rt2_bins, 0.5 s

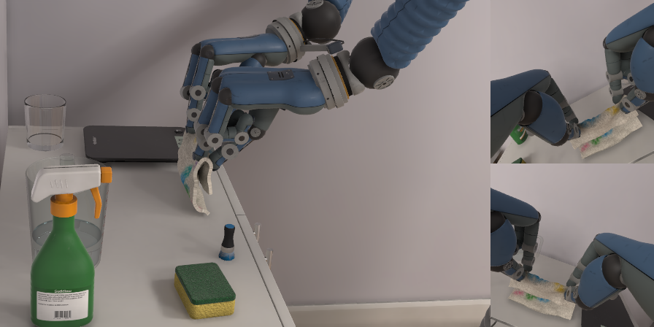R 781 -201 113, 40 28 -87, 91 -2 41, 0, tips 26 60 198, 30 86 201, 11 72 101, -18 68 90. L 786 -66 114, 42 -13 -90, -91 2 -42, 0, tips 26 -59 199, 31 -85 201, 11 -72 101, -19 -69 90. Camera 1049 1179 652, -23 -89 -40, -97 21 10

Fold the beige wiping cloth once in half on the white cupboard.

0 127 128 123 127 122 128 255 128 128 128 128 128 128 128 128 128 128 128 128 127 128 121 128 122 128 255 128 128 128 128 128 128 128 128 128 128 128 128
